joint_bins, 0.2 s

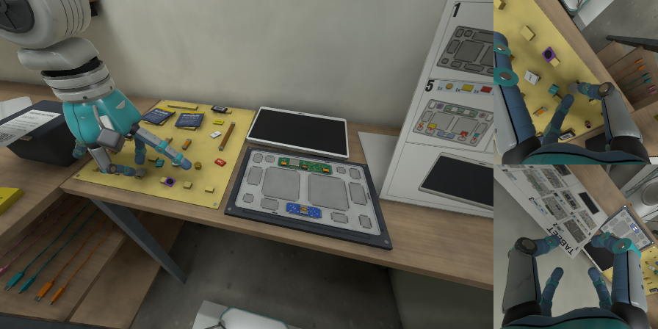R joints 117 52 -85 98 110 -102 -23, 441 -182 382, 10 -26 -96, 1 97 -26, 60, tips 0 -37 123, 36 0 123, 0 36 123, -36 0 123. L joints 42 61 -61 127 63 -86 76, 329 256 31, 0 0 -100, -100 -9 0, 12, tips 0 13 123, 96 0 108, 0 -13 123, -96 0 108. Torso joints 429. Base. Head 13 46. Camera 156 18 259, 68 16 -72, 22 -97 0

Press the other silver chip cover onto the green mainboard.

128 128 128 128 128 128 128 121 128 128 128 128 128 128 128 128 128 128 128 128 127 128 127 127 127 129 127 25 128 128 128 128 128 128 128 128 128 128 128 128 128 128 128 128 128 128
